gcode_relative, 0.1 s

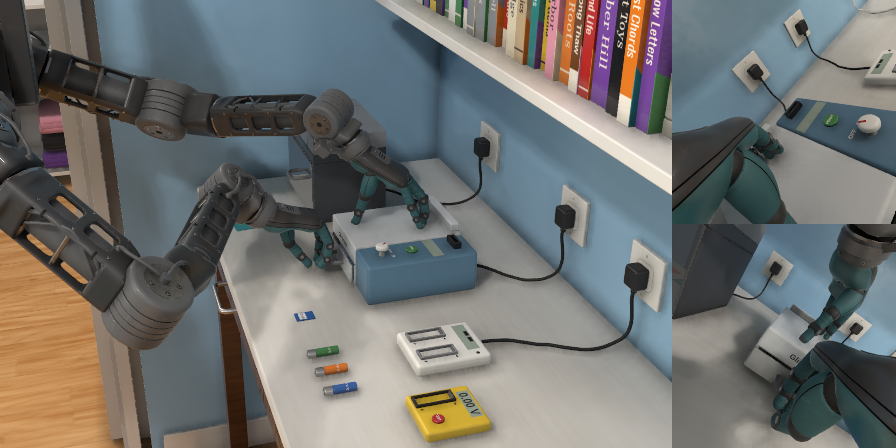R 557 -70 23, 25 1 -97, 97 1 25, 3, tips 15 38 124, 21 56 125, 4 56 126, -12 57 122. L 699 -81 87, 3 -2 -100, -90 44 -3, 96, tips 15 13 123, 21 -106 124, 4 -108 125, -13 -107 122. Base. Camera 233 -1493 796, 23 87 -43, 97 -26 -2

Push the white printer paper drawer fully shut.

T1 G91 G1 X1.9 Y0.0 Z-0.2
T2 G91 G1 X0.0 Y0.0 Z0.0 A0.0 B0.0 C0.0 S89.8
T2 M100 (middle) -0.1 1.1 0.1
